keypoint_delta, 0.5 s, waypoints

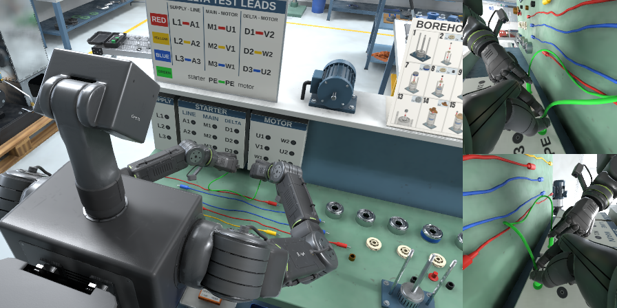R 122 816 942, 23 69 68, -95 0 32, 0, tips 12 32 105, 14 46 106, 5 36 59, -8 34 52, -18 33 48. L 16 815 978, 23 69 68, -95 0 32, 0, tips 13 -31 104, 14 -45 105, 6 -36 60, -8 -34 53, -18 -33 49. Base. Camera 889, 1 61 79, 100 -2 0

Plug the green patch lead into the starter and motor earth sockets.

R505500513t501512496i503488495m500500496r499501496l500500497 L505501514496499501505499498t501489496i502513495m500500495r500500496l500500497 B500500500
